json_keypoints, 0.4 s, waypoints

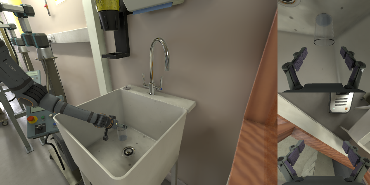R 307 -303 1218, 0 0 -100, 0 100 0, 106. L 382 551 677, 19 69 -69, -97 26 0, 95. Camera 631 -144 1227, -13 91 -40, 99 12 -6
{"right": {"points": [307.8, -302.5, 1338.4, 307.5, -365.6, 1218.4, 307.5, -239.7, 1218.3]}, "left": {"points": [359.0, 468.0, 760.2, 325.9, 566.1, 676.6, 437.3, 536.5, 677.1]}}

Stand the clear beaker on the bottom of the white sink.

{"right": {"points": [307.8, -303.0, 1338.4, 307.7, -366.0, 1218.4, 307.7, -240.0, 1218.4]}, "left": {"points": [358.0, 422.9, 842.3, 322.7, 519.6, 757.9, 434.9, 492.8, 759.1]}}
